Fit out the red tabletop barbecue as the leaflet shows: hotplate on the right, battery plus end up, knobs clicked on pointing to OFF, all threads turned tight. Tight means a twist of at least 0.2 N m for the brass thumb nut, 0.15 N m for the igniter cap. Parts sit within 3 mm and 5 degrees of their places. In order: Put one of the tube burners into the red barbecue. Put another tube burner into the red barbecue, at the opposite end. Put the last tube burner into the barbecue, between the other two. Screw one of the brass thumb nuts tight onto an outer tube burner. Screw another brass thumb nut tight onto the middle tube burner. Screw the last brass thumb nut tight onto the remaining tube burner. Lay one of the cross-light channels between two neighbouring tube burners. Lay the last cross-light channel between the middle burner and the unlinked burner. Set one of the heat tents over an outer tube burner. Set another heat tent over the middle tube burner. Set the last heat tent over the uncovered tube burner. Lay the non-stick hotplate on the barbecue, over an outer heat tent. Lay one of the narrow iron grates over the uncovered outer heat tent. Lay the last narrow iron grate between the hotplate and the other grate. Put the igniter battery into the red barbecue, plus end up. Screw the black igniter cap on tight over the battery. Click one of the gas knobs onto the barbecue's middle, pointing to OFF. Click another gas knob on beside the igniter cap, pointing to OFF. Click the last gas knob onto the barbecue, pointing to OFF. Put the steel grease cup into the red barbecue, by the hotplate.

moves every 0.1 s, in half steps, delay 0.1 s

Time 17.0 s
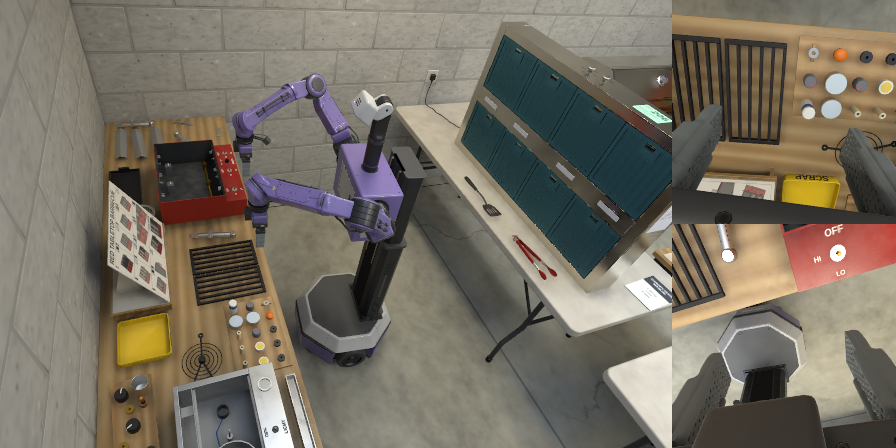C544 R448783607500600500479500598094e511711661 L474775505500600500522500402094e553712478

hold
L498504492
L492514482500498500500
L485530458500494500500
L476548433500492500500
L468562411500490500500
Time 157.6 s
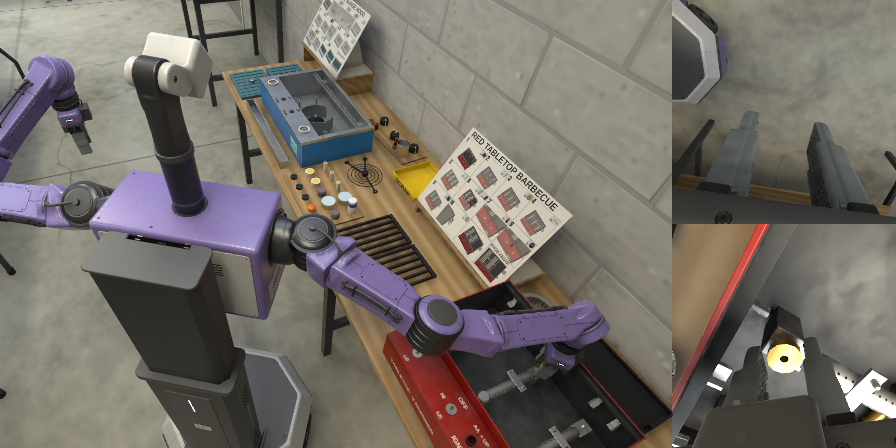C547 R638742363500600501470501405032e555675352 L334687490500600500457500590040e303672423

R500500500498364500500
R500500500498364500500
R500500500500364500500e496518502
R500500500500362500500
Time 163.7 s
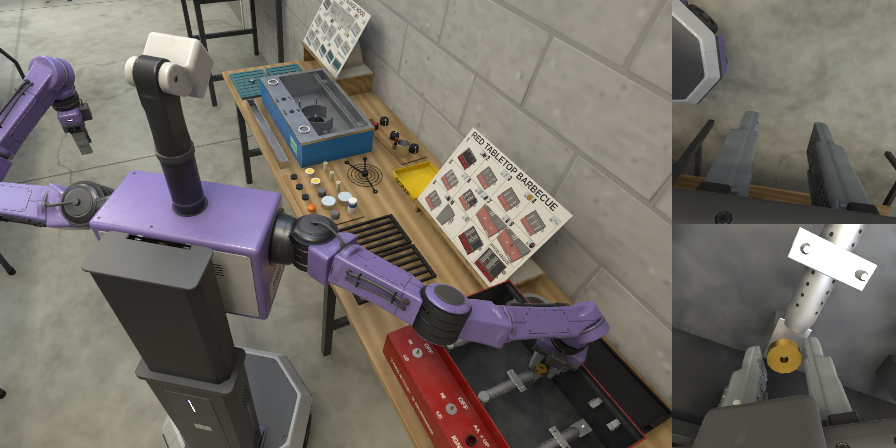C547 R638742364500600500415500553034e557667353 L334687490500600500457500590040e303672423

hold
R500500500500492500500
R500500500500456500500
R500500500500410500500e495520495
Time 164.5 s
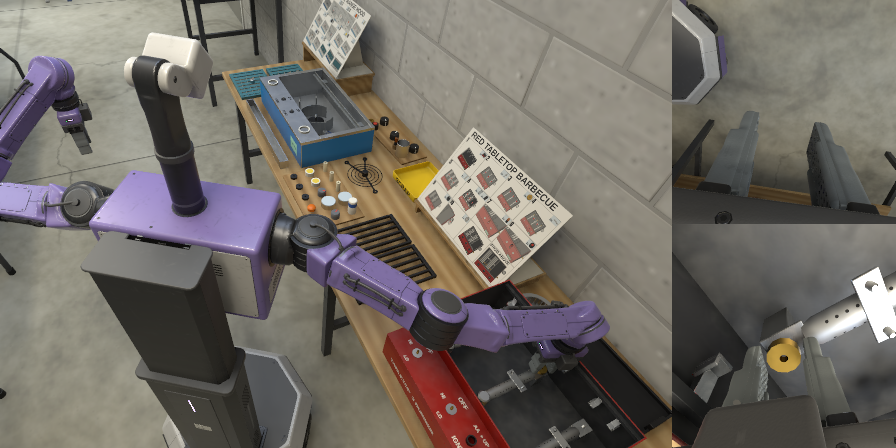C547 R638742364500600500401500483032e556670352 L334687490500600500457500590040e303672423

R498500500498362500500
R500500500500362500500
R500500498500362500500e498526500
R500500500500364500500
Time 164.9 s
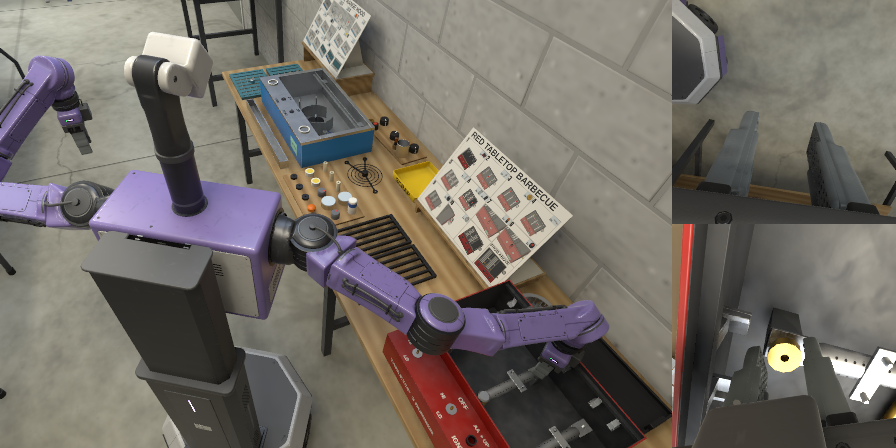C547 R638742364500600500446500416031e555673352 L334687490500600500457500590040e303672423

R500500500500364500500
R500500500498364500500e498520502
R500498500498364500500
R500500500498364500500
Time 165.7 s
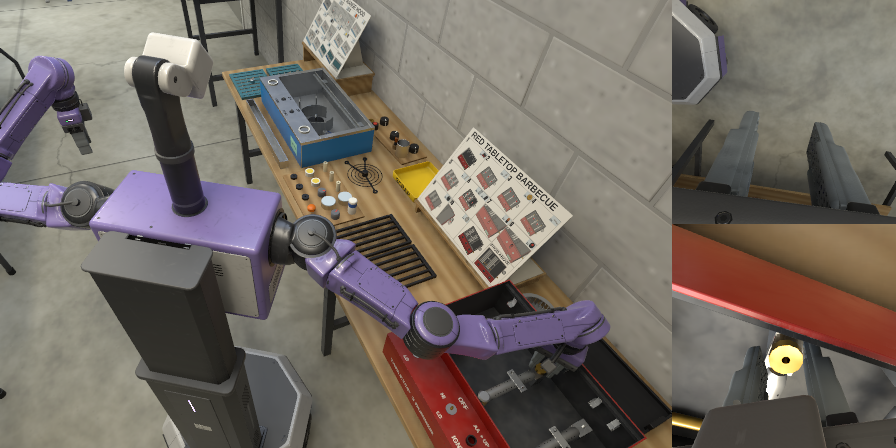C547 R638742364500600500588500452032e555680352 L334687490500600500457500590040e303672423

R500500500500364500500
R500500500500364500500e498514504
R500500500500364498500
R500500500500362498500e498522504
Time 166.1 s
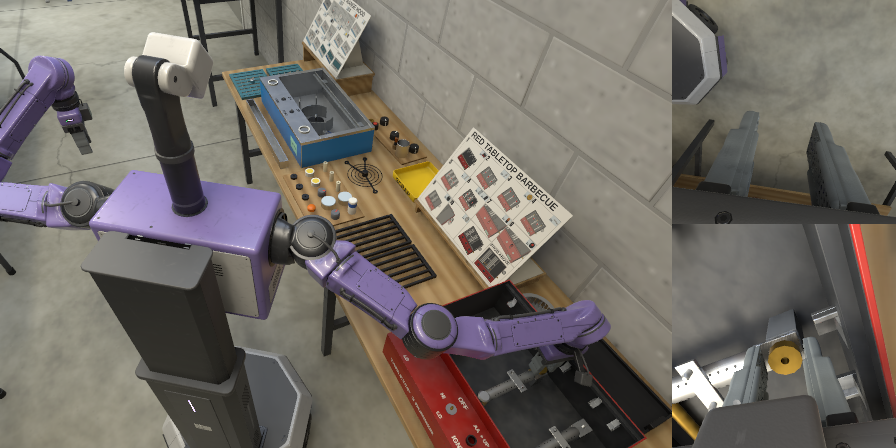C547 R638742364500600500595500531032e555683353 L334687490500600500457500590040e303672423

R500500500498362498500
R500500500498362500500
R500500500498364500500e500510504
R500500500500364500500
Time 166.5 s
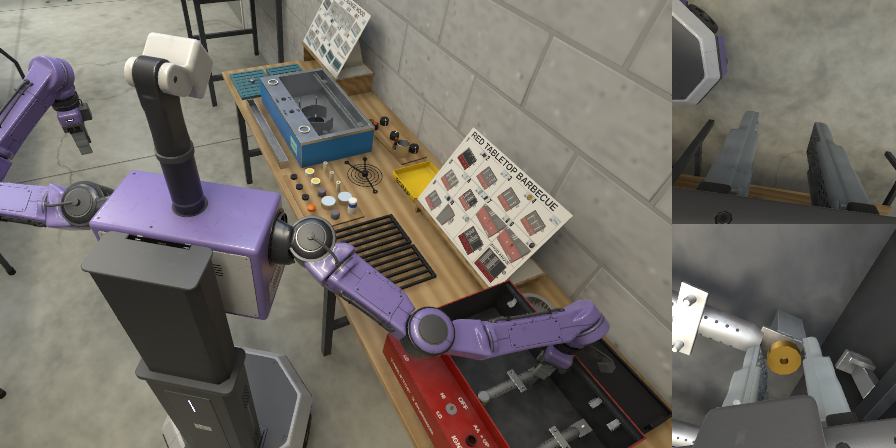C547 R638742364500600500541500591032e554685353 L334687490500600500457500590040e303672423

R500500500500364500500e499516506
R500500498500370500500
R500500500500408500500
hold
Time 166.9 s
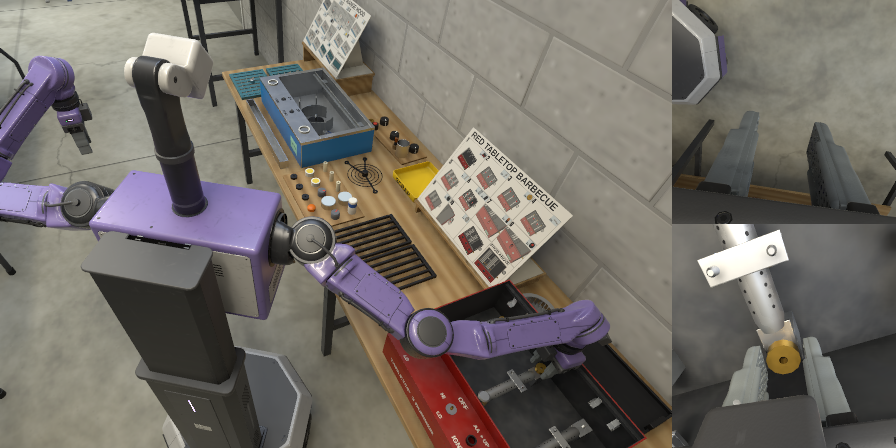C547 R638742364500600500464500593032e554688354 L334687490500600500457500590040e303672423

hold
hold
R500500500500500500500
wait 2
R500498500500500500489
hold
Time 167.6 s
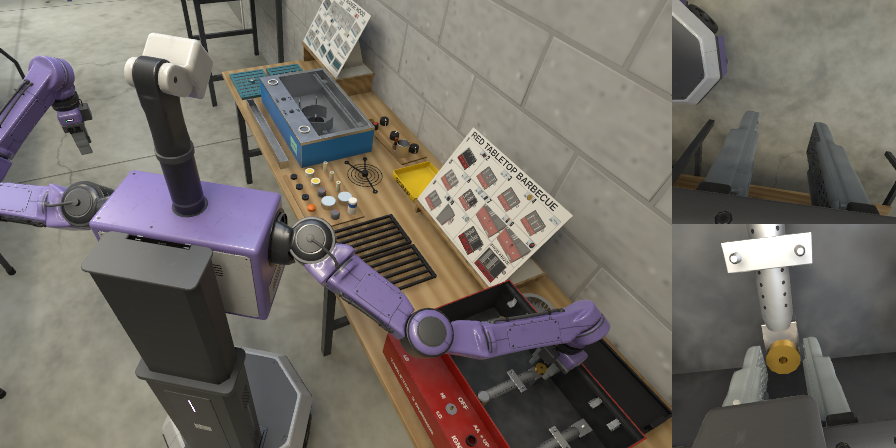C547 R638742364500600500453500588032e554688354 L334687490500600500457500590040e303672423

hold
hold
R500498502500508500500
R500498502500546500500e496500500
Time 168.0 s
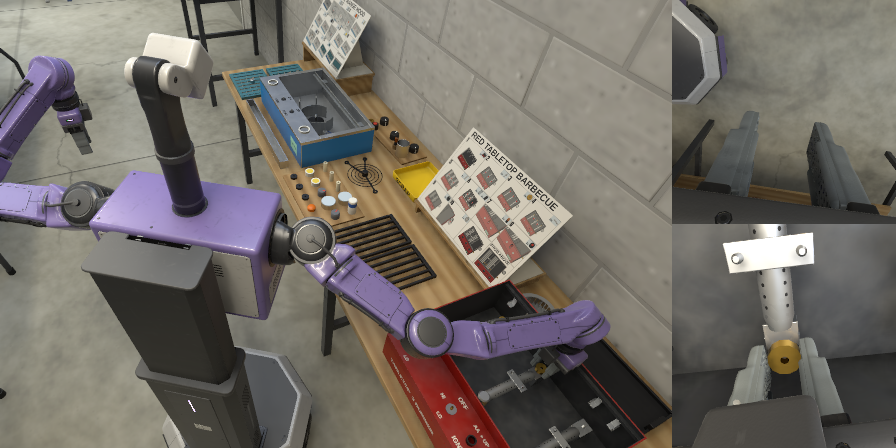C547 R638742363500600500453500588026e554688354 L334687490500600500457500590040e303672423

R500498502500590500500
R500498502500624500500e498494498
R500498502500634500500
R500498502500636500500
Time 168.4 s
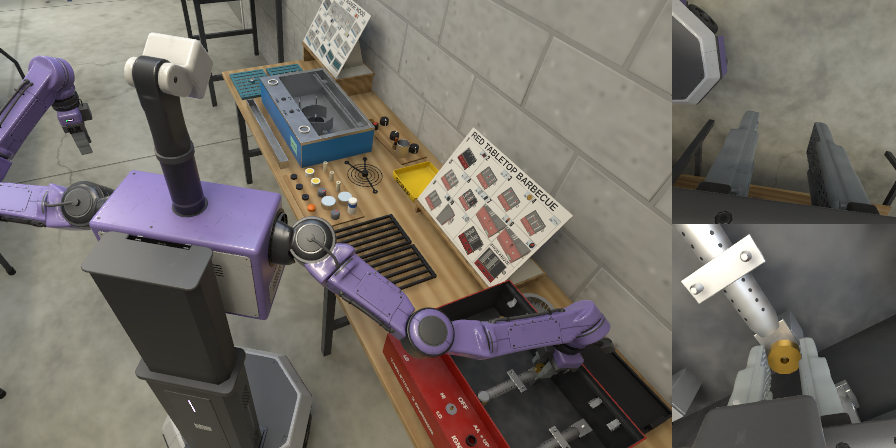C547 R638742363500600500503500600026e554687354 L334687490500600500457500590040e303672423

R500498502500636500500e498488496
R500498502500638500500
R500498502500638500500e498492498
R500498502500638500500
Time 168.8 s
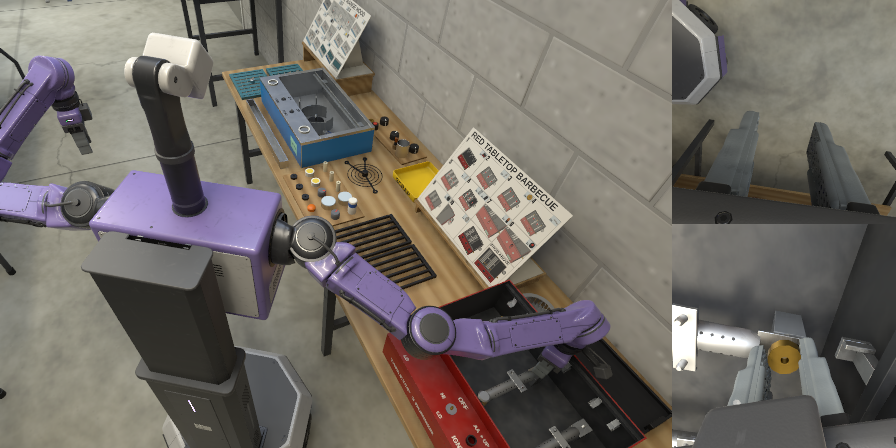C547 R638742363500600500575500566026e554685353 L334687490500600500457500590040e303672423

R500498502502636500500
R498498502502636500500e499486494
R498498502500636500500
R498498500500638500500e500490496
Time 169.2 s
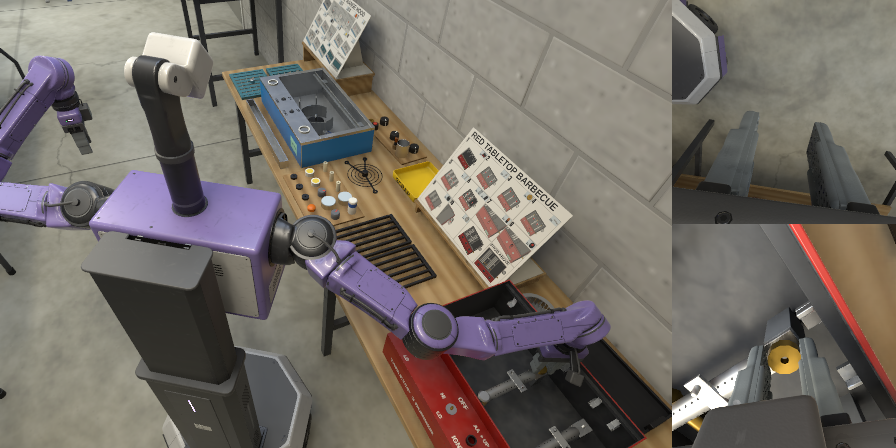C547 R638742363500600500599500490026e555682353 L334687490500600500457500590040e303672423

R498498502500638500500
R498498502502638500500
R498498502500636500500e498480496
R498498502500636500500
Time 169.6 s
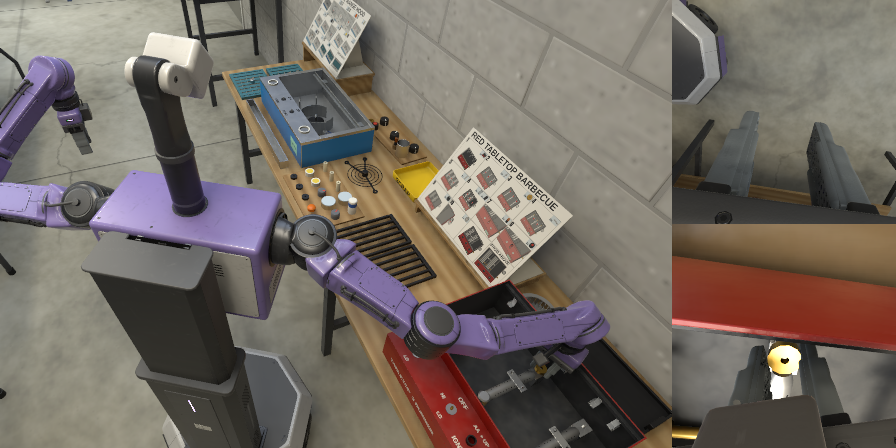C547 R638742363500600500560500420026e555679352 L334687490500600500457500590040e303672423

R498498502500638500500e500486498
R498498502502638500500
R498498502502638500500
R498498502502636500500e504480500
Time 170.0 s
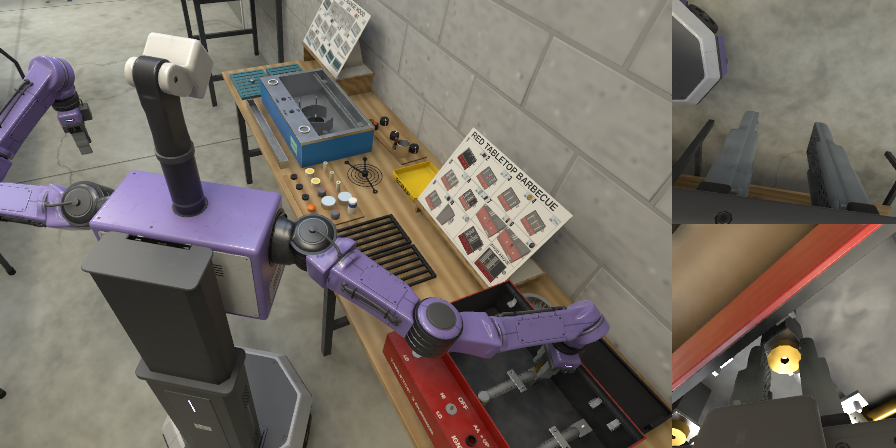C547 R638742363501600500482500402026e555676352 L334687490500600500457500590040e303672423

R498498502502636500500
R498498502502636500500e502484500
R498498502502638500500
R498498502502638500500
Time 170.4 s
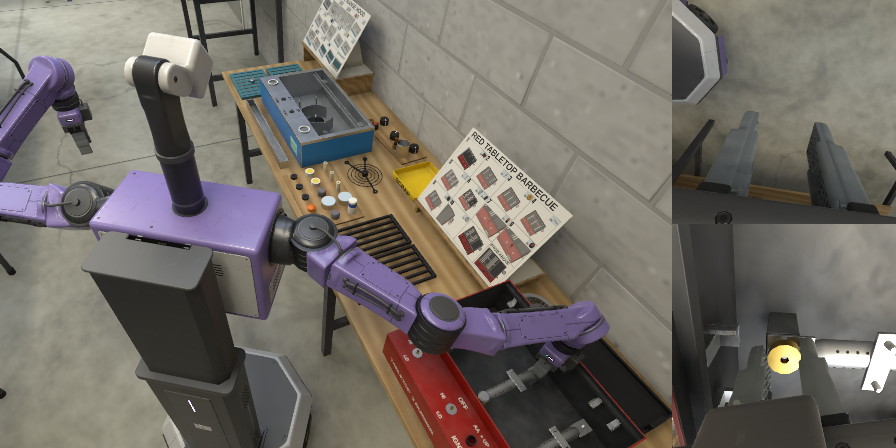C547 R638742363501600500416500446026e556673352 L334687490500600500457500590040e303672423

R500498502502638500500e505476505
R500498500500638500500
R498498498500630502500e502486504
R498498500500592502500
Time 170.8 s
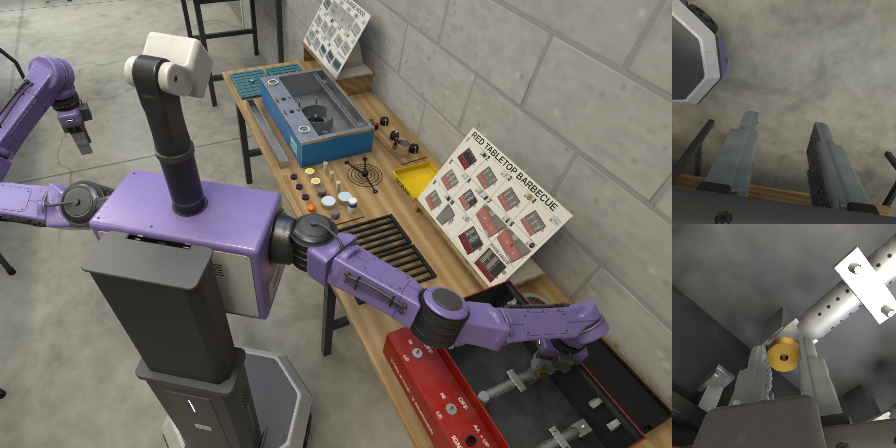C547 R638742364501600500403501525025e556669353 L334687490500600500457500590040e303672423

hold
hold
hold
hold
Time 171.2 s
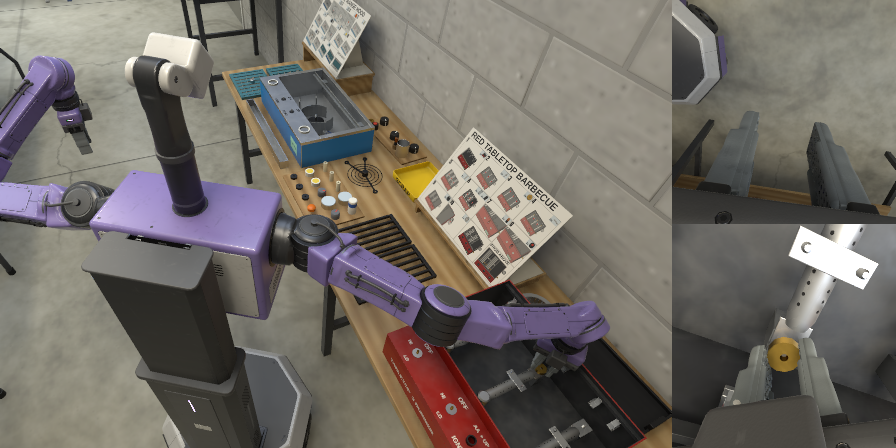C547 R638742364500600500415500553024e557668353 L334687490500600500457500590040e303672423

R496498500500500500510
R496498500500500500507
hold
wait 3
R498498498
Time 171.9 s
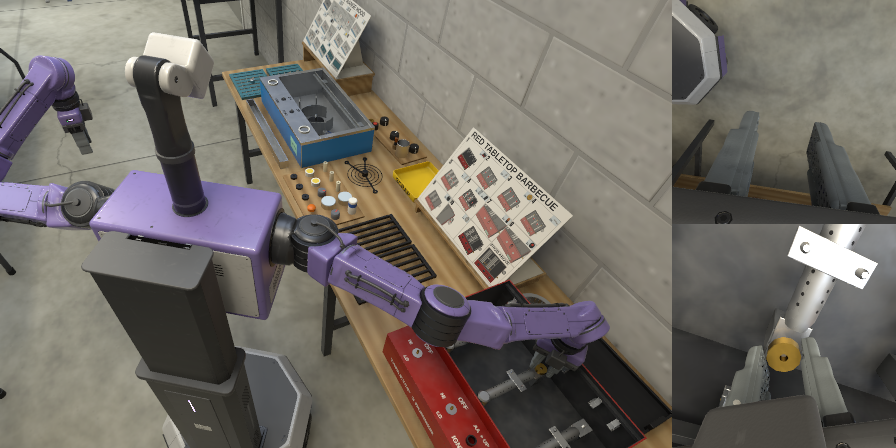C547 R638742364501600500416500554031e556667353 L334687490500600500457500590040e303672423

hold
R502500498500474500500
R500500500500430500500
R500500500500390500500
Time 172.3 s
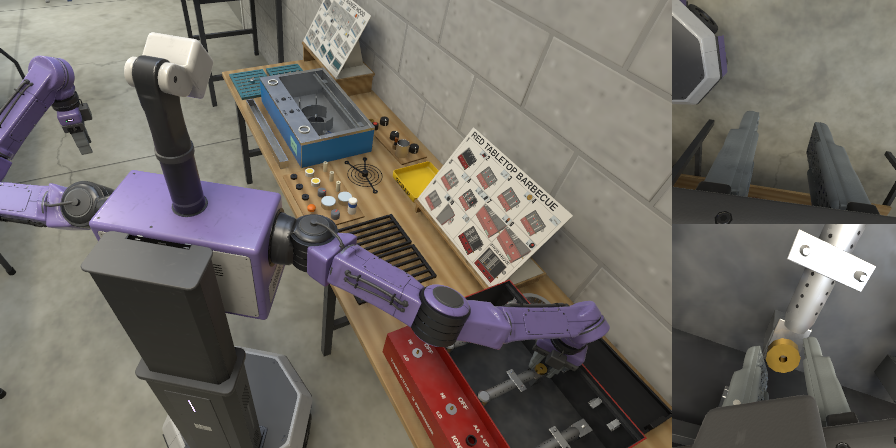C547 R638742363500600500414500551031e556668353 L334687490500600500457500590040e303672423

R500500500500370500500e498522498
R500500500498364500500
R500500500500362500500
R498500500500362500500e495524495
